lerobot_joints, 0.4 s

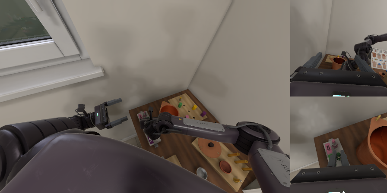R joints 64 10 -104 106 -44 -62 -52, 382 126 88, 55 32 -77, 50 -86 0, 13. L joints -53 3 49 137 -67 37 -154, 291 231 285, 73 -69 4, -69 -72 11, 110. Torso joints 795. Base. Camera 121 32 698, 55 24 -80, 41 -91 0
{"right_j1.pos": 64.0, "right_j2.pos": 10.3, "right_j3.pos": -104.1, "right_j4.pos": 105.6, "right_j5.pos": -43.7, "right_j6.pos": -62.4, "right_j7.pos": -51.5, "right_grip.pos": 12, "left_j1.pos": -53.1, "left_j2.pos": 2.9, "left_j3.pos": 49.3, "left_j4.pos": 137.1, "left_j5.pos": -67.1, "left_j6.pos": 37.4, "left_j7.pos": -153.9, "left_grip.pos": 100, "t1.pos": 794.6, "forward.pos": 0.0, "left.pos": 0.0, "turn_left.pos": 0.0}

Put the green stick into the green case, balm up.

{"right_j1.pos": 65.1, "right_j2.pos": 9.5, "right_j3.pos": -108.0, "right_j4.pos": 103.9, "right_j5.pos": -38.5, "right_j6.pos": -61.3, "right_j7.pos": -52.9, "right_grip.pos": 9, "left_j1.pos": -53.1, "left_j2.pos": 3.0, "left_j3.pos": 49.3, "left_j4.pos": 137.1, "left_j5.pos": -67.1, "left_j6.pos": 37.4, "left_j7.pos": -153.9, "left_grip.pos": 100, "t1.pos": 794.6, "forward.pos": 0.1, "left.pos": 0.0, "turn_left.pos": 0.0}
